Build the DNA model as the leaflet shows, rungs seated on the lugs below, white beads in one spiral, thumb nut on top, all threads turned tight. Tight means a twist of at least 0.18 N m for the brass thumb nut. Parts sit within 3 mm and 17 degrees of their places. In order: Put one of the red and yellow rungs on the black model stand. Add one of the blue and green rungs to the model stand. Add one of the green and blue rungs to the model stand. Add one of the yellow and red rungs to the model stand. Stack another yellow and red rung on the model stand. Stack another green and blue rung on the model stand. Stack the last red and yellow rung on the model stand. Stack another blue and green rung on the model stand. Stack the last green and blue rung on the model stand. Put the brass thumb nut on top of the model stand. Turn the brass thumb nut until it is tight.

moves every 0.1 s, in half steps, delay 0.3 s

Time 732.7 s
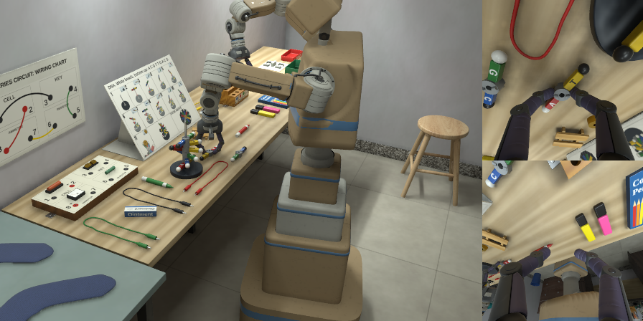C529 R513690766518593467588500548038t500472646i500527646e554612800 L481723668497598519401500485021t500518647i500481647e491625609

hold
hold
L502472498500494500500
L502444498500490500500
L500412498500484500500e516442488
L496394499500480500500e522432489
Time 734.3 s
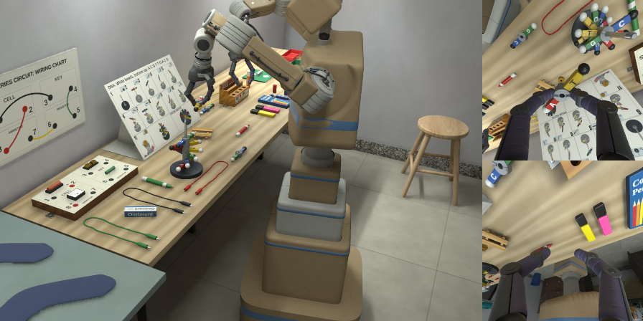C529 R513691766518593467588500548038t500472646i500527646e554612800 L470671665490598517417501445018t500517645i500482646e503597605

L471514418500480500500
L481512443500488500500
L491506469498494500500
hold
L502498498
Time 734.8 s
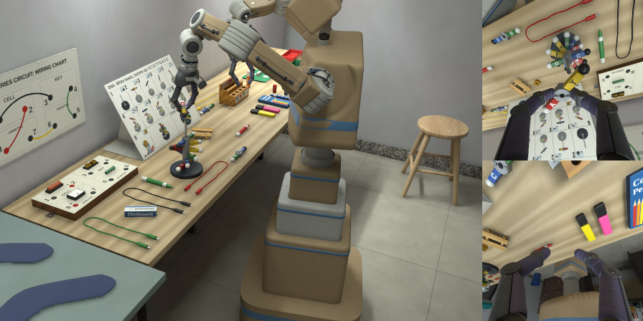C529 R513690765518593467588500548038t500472646i500527646e554612800 L460670643487598515432502427018t500517645i500482646e506597592

hold
hold
hold
hold
hold
hold
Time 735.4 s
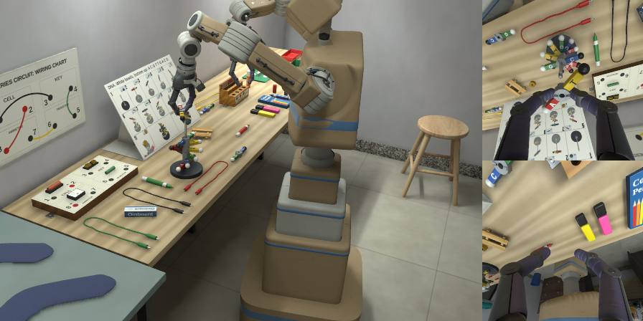C529 R513690765518593467588500548038t500472646i500527646e554612800 L459670640486598514433501426018t500517645i500482646e506598590

L516500490502498502500
L527504482
L525508482502498500500
L512512489
L503514497
L502512500
hold
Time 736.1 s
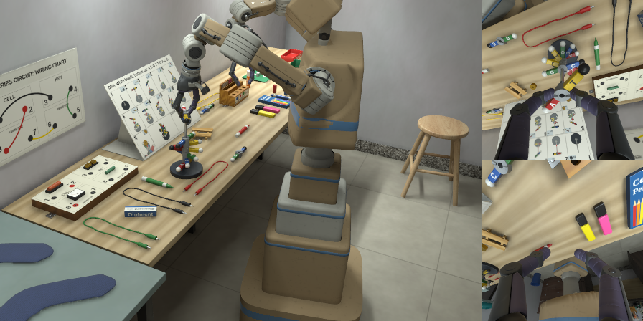C529 R513690765518593467588500548038t500472646i500527646e554612800 L462672638486598515434502425018t500517645i500482646e507598585

hold
hold
L502518500
L502538500
L502554498
